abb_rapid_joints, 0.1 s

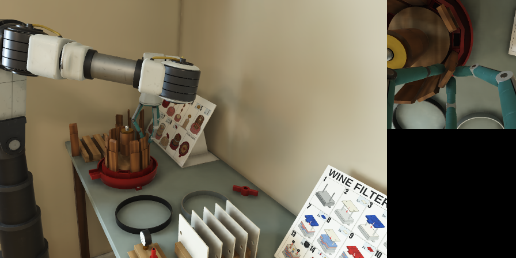R joints 78 54 -86 108 -97 86 -78, 441 -186 159, -3 3 -100, 67 -74 -4, 11, tips 0 -17 199, 7 5 199, -9 5 198. Torso joints 489. Base. Camera -320 -1073 674, 70 61 -37, 67 -74 6
MoveAbsJ [77.8,54.4,-86.4,108.2,-96.7,86.1,-78.4], vmax, fine, tool0;
g_MoveTo 10.9;
Set_thumb [0.0,-17.4,199.0];
Set_index [7.0,4.6,198.6];
Set_middle [-8.7,4.5,197.8];
Set_torso [489.2];
Set_base [0.0,0.0,0.0];

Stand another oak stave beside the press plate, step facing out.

MoveAbsJ [78.0,54.2,-86.3,108.2,-96.6,86.3,-78.3], vmax, fine, tool0;
g_MoveTo 17.3;
Set_thumb [0.0,-18.2,199.0];
Set_index [13.4,7.7,198.6];
Set_middle [-13.2,7.6,198.9];
